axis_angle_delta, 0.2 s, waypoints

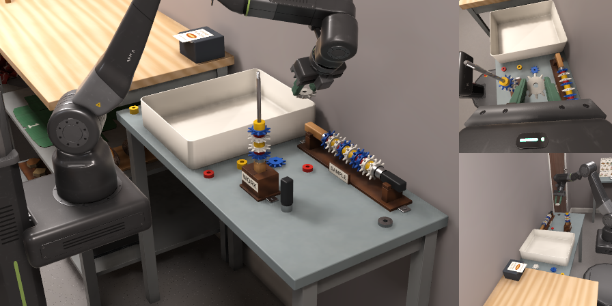R 554 -204 274, 9 64 -76, 99 -13 0, 36. Base. Camera -380 -1478 979, 43 76 -49, 86 -51 -4

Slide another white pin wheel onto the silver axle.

position: -2.3 1.0 4.6; rotation: 0.29 0.03 0.96 2.6; gripper: 2.7
base: 0.0 0.0 0.0
